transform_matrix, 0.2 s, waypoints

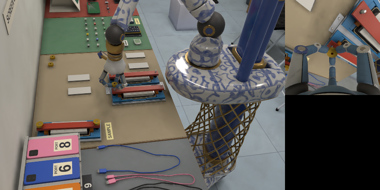R 460 44 68, 0 0 -100, -99 -12 0, 21, tips 0 -20 132, 16 8 132, -16 9 131. Base. Camera 584 1027 892, -19 -73 -66, -98 19 7
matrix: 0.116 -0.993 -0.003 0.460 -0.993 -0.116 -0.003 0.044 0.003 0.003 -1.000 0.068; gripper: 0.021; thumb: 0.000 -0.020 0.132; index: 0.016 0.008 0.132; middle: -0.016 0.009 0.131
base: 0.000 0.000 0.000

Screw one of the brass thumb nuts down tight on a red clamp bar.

matrix: 0.116 -0.993 -0.004 0.460 -0.993 -0.116 -0.003 0.044 0.002 0.004 -1.000 0.068; gripper: 0.006; thumb: 0.000 -0.016 0.131; index: 0.012 0.005 0.129; middle: -0.012 0.007 0.129
